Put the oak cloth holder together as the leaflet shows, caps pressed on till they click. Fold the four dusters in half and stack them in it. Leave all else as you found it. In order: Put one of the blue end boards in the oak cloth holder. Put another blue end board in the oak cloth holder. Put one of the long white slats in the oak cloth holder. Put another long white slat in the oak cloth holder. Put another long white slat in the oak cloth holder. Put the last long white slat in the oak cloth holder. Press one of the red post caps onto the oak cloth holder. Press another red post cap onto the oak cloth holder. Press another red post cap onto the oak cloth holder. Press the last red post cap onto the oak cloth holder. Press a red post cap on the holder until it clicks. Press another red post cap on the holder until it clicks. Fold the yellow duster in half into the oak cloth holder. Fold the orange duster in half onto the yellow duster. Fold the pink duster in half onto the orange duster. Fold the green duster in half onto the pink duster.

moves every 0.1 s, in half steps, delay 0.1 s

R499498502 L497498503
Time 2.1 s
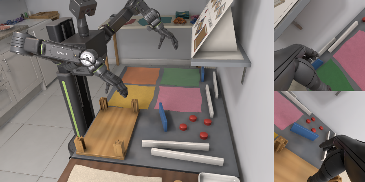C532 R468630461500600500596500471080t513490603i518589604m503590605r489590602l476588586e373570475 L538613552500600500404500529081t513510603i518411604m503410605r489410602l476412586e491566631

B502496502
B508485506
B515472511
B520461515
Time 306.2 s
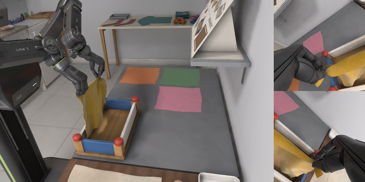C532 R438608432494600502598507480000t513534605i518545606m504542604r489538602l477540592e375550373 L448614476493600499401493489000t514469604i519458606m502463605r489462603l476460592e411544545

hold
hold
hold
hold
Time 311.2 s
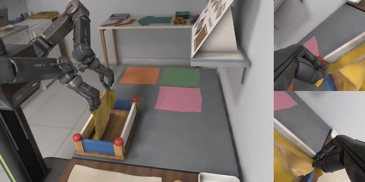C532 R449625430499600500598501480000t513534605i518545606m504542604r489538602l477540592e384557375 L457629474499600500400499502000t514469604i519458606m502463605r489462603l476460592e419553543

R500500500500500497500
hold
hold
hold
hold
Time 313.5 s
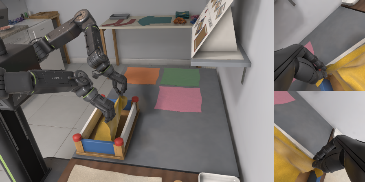C532 R462639427500600500598500479000t513534605i518545606m504542604r489538602l477540592e393566378 L472638472500600500401500512000t514469604i519458606m502463605r489462603l476460592e427565542

R510510498 L508510499500502500500
R504506498e507502508 L506506499500502500500
hold
R498500499
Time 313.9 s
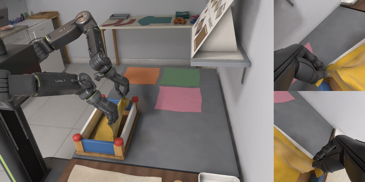C532 R465642427500600500598500479000t513534605i518545606m504542604r489538602l477540592e395568379 L475641471500600500401500514000t514469604i519458606m502463605r489462603l476460592e428567541

hold
hold
R502502501 L500504500
R504506501500500497500 L503508503500500497500e506516502
R509510502499500494500 L507516503499502494500e509528508
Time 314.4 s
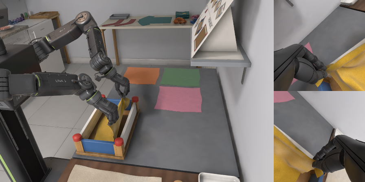C532 R465642426500600500598500479000t513534605i518545606m504542604r489538602l477540592e395568379 L475641471500600500401500515000t514469604i519458606m502463605r489462603l476460592e428567541

R512514502498498493500 L510520503499502492500e511534509
R513516503498498493500 L512524502499504492500e510528503
R514516501499498492500 L512524502499504492500
R512516502499500492500 L510522503499502492500
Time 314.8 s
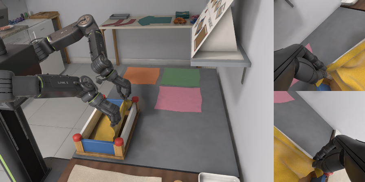C532 R468644427503600499598497480000t513534605i518545606m504542604r489538602l477540592e397569380 L477644471504600499401504516000t514469604i519458606m502463605r489462603l476460592e430572542

R510516500499500492500e510528498 L506522502499502492500
R508514499498500490500e508532493 L506520502499502492500
R508514499498498490500e506532492 L504520501498502493500
R507512501499498492500e507524498 L504518501498502493500
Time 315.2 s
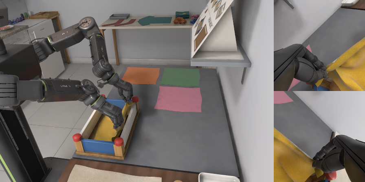C532 R470648427508600498598491480000t513534605i518545606m504542604r489538602l477540592e398573380 L479649472509600499402509517000t514469604i519458606m502463605r489462603l476460592e431575542

R506510499498498493500e506518499 L503514503498502493500
R503506500499500494500 L502510501499502494500
R501504498 L500508500
R500502500
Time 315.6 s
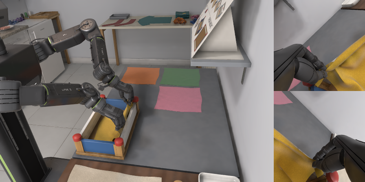C532 R472650427513599497597487481000t513534605i518545606m504542604r489538602l477540592e399576379 L480652472513599497403513518000t514469604i519458606m502463605r489462603l476460592e431577543

L499502502
hold
hold
hold
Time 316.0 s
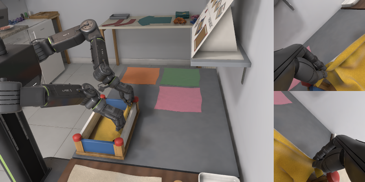C532 R472650427513599498597486481000t513534605i518545606m504542604r489538602l477540592e399577379 L481652472513599497403514519000t514469604i519458606m502463605r489462603l476460592e431578543

R492502501 L493500502500502500500
R483506502500502503500 L488504503500504503500e501512508
R472510503501506506500 L479508504501506506500e500520516
R465514505501508506500 L475512506502508507500e500520516
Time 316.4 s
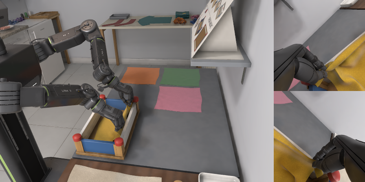C532 R471651427513599498597487480000t513534605i518545606m504542604r489538602l477540592e399577379 L479653472512599497403513520000t514469604i519458606m502463605r489462603l476460592e431578543

R461516507502508507500 L472516506502510507500
R460516509501506508500 L471516505501510508500
R461516507501506508500 L469516506501508508500
R461518507501506508500 L469516506502506507500
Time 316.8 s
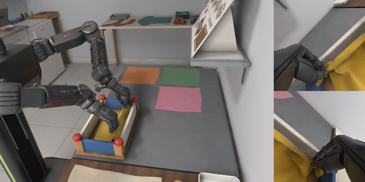C532 R464654429508600498597492476000t513534605i518545606m504542604r489538602l477540592e399578379 L474656473508600498404508526000t514469604i519458606m502463605r489462603l476460592e431581546

R462520506502506507500 L472516506502506507500
R464520507502506507500 L472518506502506507500
R464520507501506506500e503504503 L472518506503506505500
R465520505502506504500e503504505 L473518504502504504500
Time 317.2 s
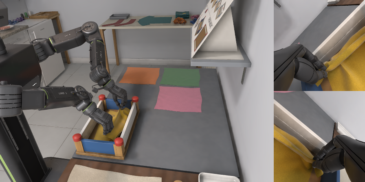C532 R457658430504600499596496472000t513534605i518545606m504542604r489538602l477540592e399579378 L469659474503600499404503529000t514469604i519458606m502463605r489462603l476460592e431582548

R465522505502504504500 L475518506502504504500
R467522506501504506500 L476516504501504506500
R469520506501504506500 L479514504
R473518504 L479514504502502504500
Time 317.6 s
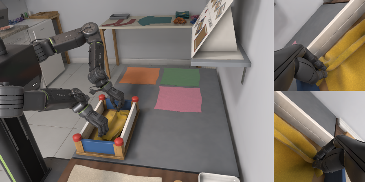C532 R451662431501600500595499469000t513534605i518545606m504542604r489538602l477540592e399580379 L465662475500600500405500532000t514469604i519458606m502463605r489462603l476460592e431584549

R476516504502502504500 L482514503
R476516504502502504500 L482514503502502504500e502502494
R480514502 L485512503
R483514502500502503500 L488510503500502503500
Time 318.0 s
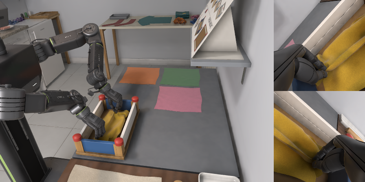C532 R447665432499600501595501468000t513534605i518545606m504542604r489538602l477540592e400582379 L462665475498600501405498533000t514469604i519458606m502463605r489462603l476460592e431585549

R488510503 L490508502
R490508502 L493506502
hold
hold
